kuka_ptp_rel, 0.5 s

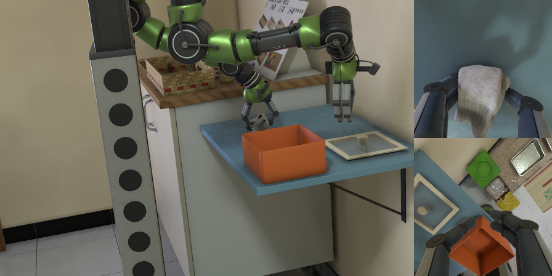R joints 22 -6 104 39 -90 102, 437 -289 166, 0 0 -100, -52 -85 0, 24, tips 0 -21 145, 12 20 146, -12 20 146. L joints -15 -28 96 -17 -29 -155, 301 175 18, 0 -1 -100, 100 -4 0, 30, tips 0 23 144, 12 -24 146, -12 -23 146. Torso joints 814. Base. Camera -41 -1773 611, 8 95 -30, 99 -12 -10

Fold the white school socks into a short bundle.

R: GRIP(24.1)
L: PTP_REL {A1 -1.10, A2 -2.08, A3 7.24, A4 1.06, A5 -5.25, A6 -0.80}
L: GRIP(24.2)
L: SET_thumb({thumb_x 0.0, thumb_y -0.3, thumb_z 1.0})
L: SET_index({index_x 0.0, index_y 1.7, index_z 0.2})
